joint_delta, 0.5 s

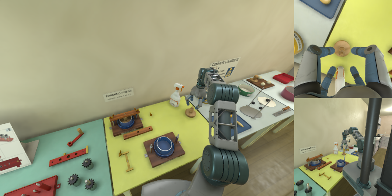R joints 38 -29 52 58 -1 71 -106, 694 -176 862, -1 1 -100, -14 99 1, 73, tips 0 -46 157, 46 0 157, 0 46 157, -46 0 157. Torso joints 542. Base. Camera 24 166 1521, 74 3 -68, 4 -100 0

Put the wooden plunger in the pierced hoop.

R498499515498511482487501t500500500i500500500m500500500r500500500 B500500500
